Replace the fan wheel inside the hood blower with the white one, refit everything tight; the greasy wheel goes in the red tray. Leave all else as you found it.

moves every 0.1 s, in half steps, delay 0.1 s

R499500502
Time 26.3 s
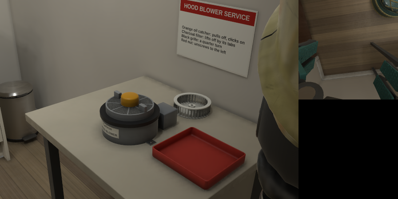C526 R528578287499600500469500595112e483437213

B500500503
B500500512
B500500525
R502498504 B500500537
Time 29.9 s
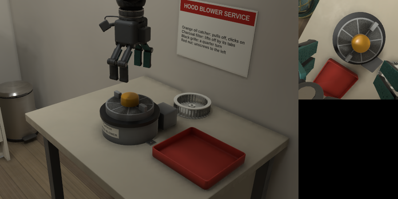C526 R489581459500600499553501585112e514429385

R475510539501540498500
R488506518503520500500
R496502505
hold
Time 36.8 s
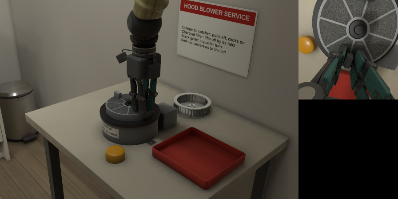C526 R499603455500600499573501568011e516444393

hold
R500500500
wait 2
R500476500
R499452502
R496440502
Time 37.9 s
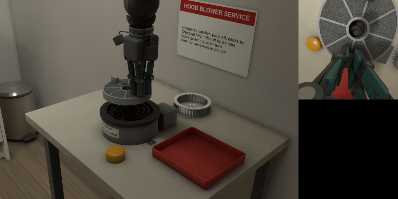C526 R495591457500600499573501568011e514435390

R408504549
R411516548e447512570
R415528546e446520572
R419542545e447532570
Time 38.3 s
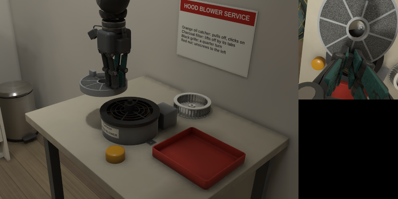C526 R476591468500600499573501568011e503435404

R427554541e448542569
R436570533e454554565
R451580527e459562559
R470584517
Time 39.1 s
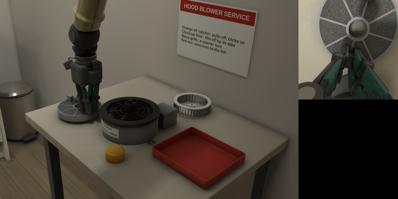C526 R455620479500600499573501568011e486457428

hold
R501502498
hold
R501502498500500500524
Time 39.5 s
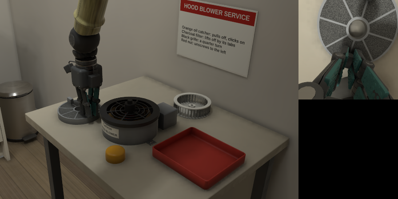C526 R455621479500600499573501568011e486459428

hold
hold
hold
R500494500
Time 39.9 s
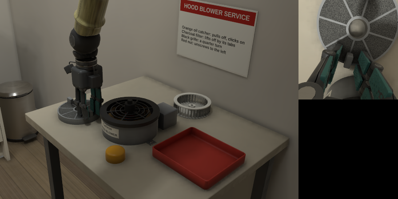C526 R456622479500600499573501568036e486459428

R500470500
R500444500e506454484
R500428500500502500500e505442478
R504426498500506500518e509442474
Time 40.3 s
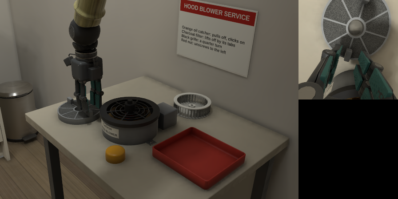C526 R456611479500600499574500568036e487450425

R525436489500524500500e518446466
R549446481500544500500e522448461
R564456473499562502500e521452463
R570462472499574502500
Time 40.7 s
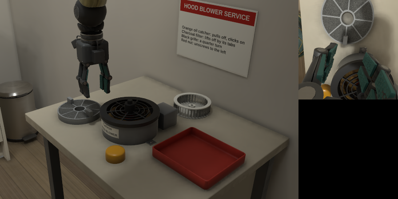C526 R463600476500600500587500549054e490441420

R570470472500578500500
R573478472498578499500
R575484472498576499500e508472475
R571494471500568500500e507482482
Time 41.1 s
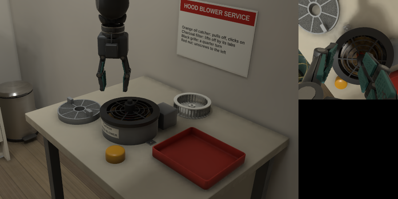C526 R481594469500600499599500484054e494431411

R551508480500546500500
R527518489498522499500
R511516496498508499500
hold
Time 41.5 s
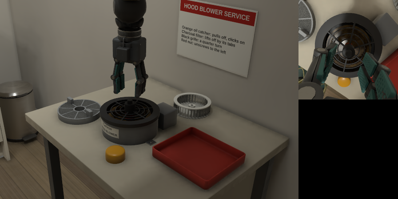C526 R489596466500600499593500462054e495432410

hold
hold
hold
hold
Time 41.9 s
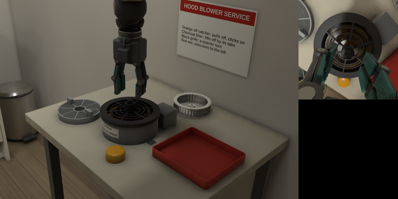C526 R489596466500600499593500462054e495432410

R499500502
hold
R497500500
hold
hold
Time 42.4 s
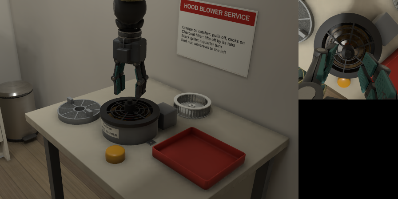C526 R489596466500600499593500462054e495432410

R499530502
R499560502
R500562500
R500544500
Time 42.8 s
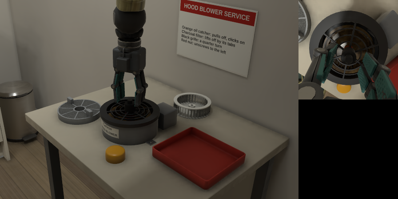C526 R489605466500600499593500462054e495437413

R498520499
R498504499
hold
R499500502500500500464
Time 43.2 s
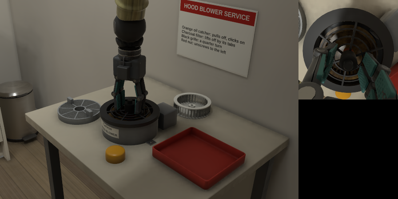C526 R489609466500600499593500462054e495442416

hold
hold
hold
hold
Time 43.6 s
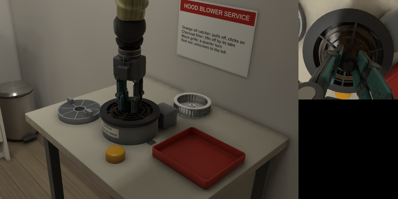C526 R489609466500600499593500462029e495442416

hold
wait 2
R498496499500484500500
R498492499500466500500e513498487
R498490499500436500500e526504478
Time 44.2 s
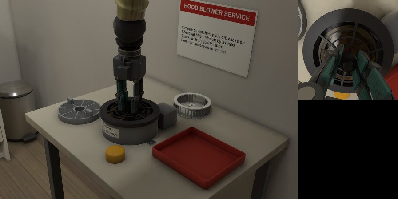C526 R489609466500600499595500468029e495442415

R498490499500414500500e541512466
R498492499502404501500e549518460
R498492499502404501500e549520460
R498492499500406500500e547520459
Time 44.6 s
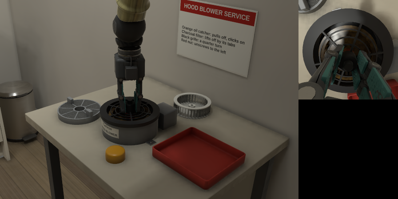C526 R489609466500600499593500535029e504446409

R498492499500408500500e545526462
R498492499499410502500e538524467
R498492499499412502500e533520470
R498492499499424502500e527518473
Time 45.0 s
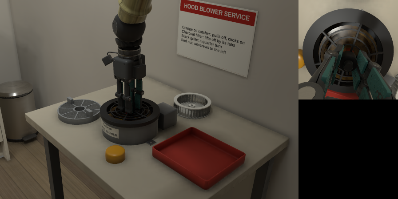C526 R489608466501600499557500582029e510450404

R498492499499440502500e521512478
R498492499499466502500e514510486
hold
hold
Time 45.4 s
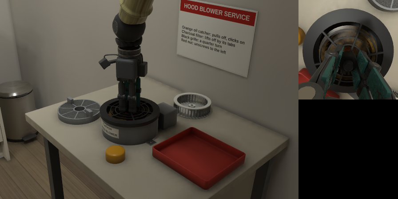C526 R488608466500600499524501597029e514453400

hold
R501474506500504500500
R503444515500508500500
R502434541500520500500
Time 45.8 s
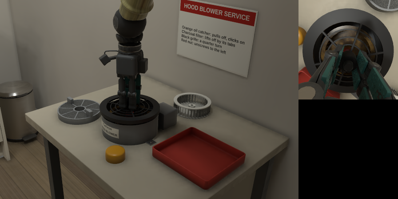C526 R489604467500600499526501597029e514452399

R502444569500534500500
R507464592500542500500e471502538
R510484604500544500500e464514550
R510504604501546498500e462534559
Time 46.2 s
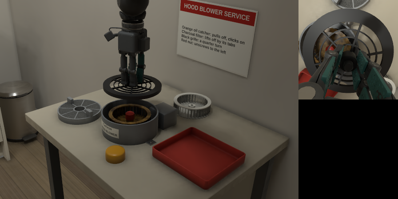C526 R490594483499600499550501587029e511448401

R508518603501546498500e462552562
R508536597501544498500e458562564
R509552593501544498500
R506568580503546497500
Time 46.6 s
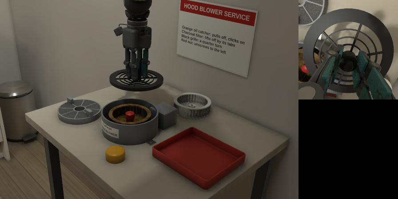C526 R492599505499600498576502564029e503459415

R503582565504544498500
R504588542504536498500
R502584523501526498500
R501564508e478550518
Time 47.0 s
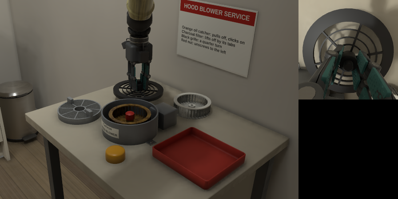C526 R493616518499600499592501539029e494479425

R502540501501504498500e488530508
R501518498e500514503
Re500504500
hold
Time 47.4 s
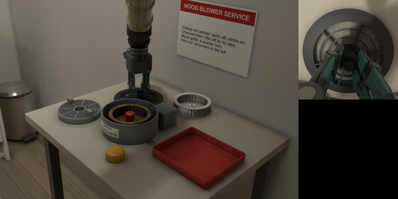C526 R493624518500600499594500535029e491487428

hold
hold
R500500497500500500525
hold
R500500500
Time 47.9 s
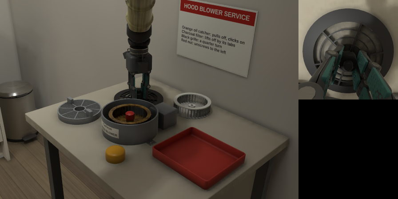C526 R493624518500600499594500535032e491486428

hold
R499494502
R500468500
R500442497500500500490
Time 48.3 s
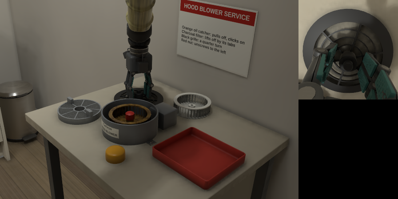C526 R493623518500600499594500535054e491486428

R499438489500510500500
R496452476500526500500
R497468466500550500500e502438491
R496476458499570502500e494436495
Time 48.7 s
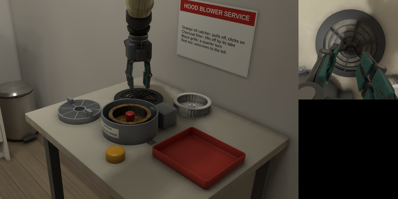C526 R493611515500600500598500522044e494475425

R494482451499580502500e490438497
R494484448500582500500e486438499
R495486449500582500500e480442502
R495488449499584502500e476446504
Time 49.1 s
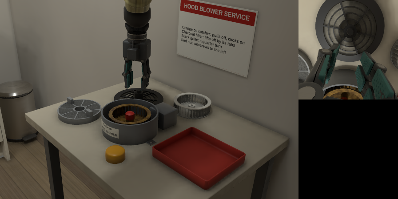C526 R492608504500600500593500463044e492460425

R495490449499584502500e487456497
R495490449498582499500e503466487
R495492447498582499500e510470482
R496492448499582502500e504468485
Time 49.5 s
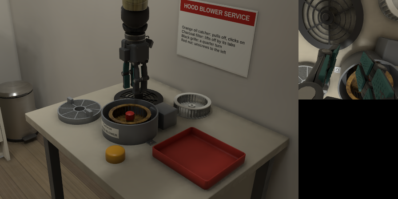C526 R491606493500600500553500415044e489450424

R495492449499582502500e501468486
R492492450500584500500e495468491
R494496448500584500500e495470491
R495496449500582500500e498474490
